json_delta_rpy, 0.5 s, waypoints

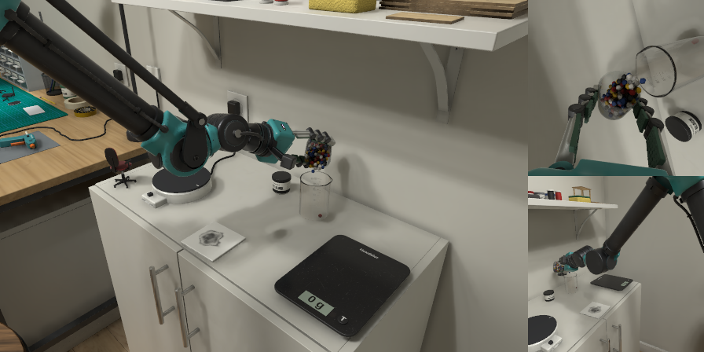R 668 -706 142, 46 -80 -39, 17 51 -84, 58. Camera -173 -559 540, 88 -2 -48, -3 -100 -1

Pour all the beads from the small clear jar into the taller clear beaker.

{"arm": {"position": {"x": -7.3, "y": -2.0, "z": 0.2}, "rotation": {"roll": 1.9, "pitch": -11.9, "yaw": -4.9}, "grip": 0.42}}
